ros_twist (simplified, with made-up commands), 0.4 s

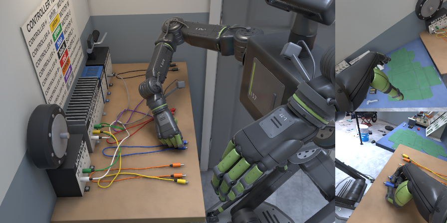R 303 -124 866, -41 9 -91, 17 99 3, 2, tips 18 33 106, 19 58 105, 6 44 71, -10 41 62, -22 40 57. L 329 334 1232, 0 0 -100, -100 0 0, 96, tips 15 12 123, 21 -106 124, 4 -106 125, -13 -107 122, -28 -104 102. Base. Camera 540 620 1634, -19 -76 -63, -96 26 -2

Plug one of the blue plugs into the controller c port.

right_twist: {linear: {x: -0.001, y: 0.000, z: 0.037}, angular: {x: 0.00, y: 0.00, z: 0.00}}
right_gripper: {position: 0.016}
right_thumb: {thumb_x: -0.003, thumb_y: -0.015, thumb_z: -0.002}
right_index: {index_x: -0.004, index_y: 0.021, index_z: 0.003}
right_middle: {middle_x: 0.000, middle_y: 0.000, middle_z: 0.006}
right_ring: {ring_x: 0.000, ring_y: 0.000, ring_z: 0.006}
right_little: {little_x: 0.002, little_y: 0.000, little_z: 0.002}
left_twist: {linear: {x: 0.000, y: 0.000, z: 0.000}, angular: {x: 0.00, y: 0.00, z: 0.00}}
left_gripper: {position: 0.096}
left_thumb: {thumb_x: 0.000, thumb_y: 0.000, thumb_z: 0.000}
left_index: {index_x: 0.000, index_y: 0.000, index_z: 0.000}
left_middle: {middle_x: 0.000, middle_y: 0.000, middle_z: 0.000}
left_ring: {ring_x: 0.000, ring_y: 0.000, ring_z: 0.000}
left_little: {little_x: 0.000, little_y: 0.000, little_z: 0.000}
cmd_vel: {linear: {x: 0.000, y: 0.000}, angular: {z: 0.000}}
